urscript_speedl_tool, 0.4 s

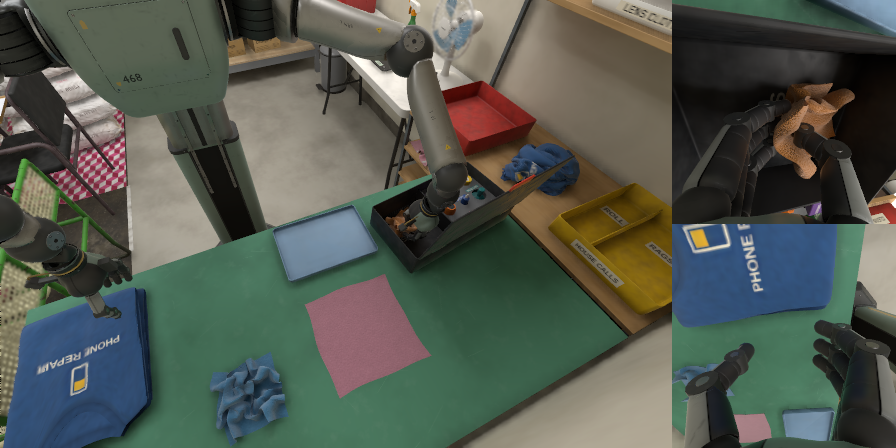R -506 662 281, 0 100 0, -36 0 93, 69, tips 0 -45 145, 23 42 147, 0 42 147, -23 42 147. L 239 785 553, -12 97 19, -49 -23 84, 1, tips 0 10 145, 23 -1 145, 0 -9 149, -23 3 145. Base. Camera 820, 0 81 59, 100 0 0

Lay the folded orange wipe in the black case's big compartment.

speedl(in_tool([0.000, 0.000, 0.000, 0.00, 0.00, 0.00]), a=5) # right
rq_move(114) # right
set_thumb([0.000, 0.000, 0.000]) # right
set_index([0.000, 0.000, 0.000]) # right
set_middle([0.000, 0.000, 0.000]) # right
set_ring([0.000, 0.000, 0.000]) # right
speedl(in_tool([0.001, -0.016, 0.004, -0.01, 0.00, 0.00]), a=5) # left
rq_move(255) # left
set_thumb([0.000, 0.000, 0.000]) # left
set_index([0.000, 0.000, 0.000]) # left
set_middle([0.000, 0.000, 0.000]) # left
set_ring([0.000, 0.000, 0.000]) # left
set_base([0.000, 0.000, 0.000])
